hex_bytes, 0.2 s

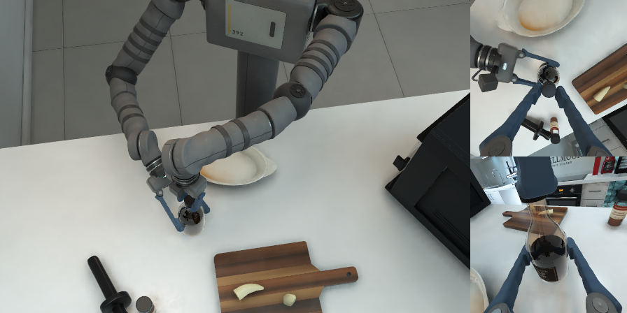R -99 1438 553, 57 37 -73, -79 -1 -61, 75. L -100 1313 553, 0 100 0, 78 0 -63, 31. Camera 1506, 1 89 46, 100 -2 0

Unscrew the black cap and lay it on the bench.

8008017FF8008008008027FF8077FC800800800E64
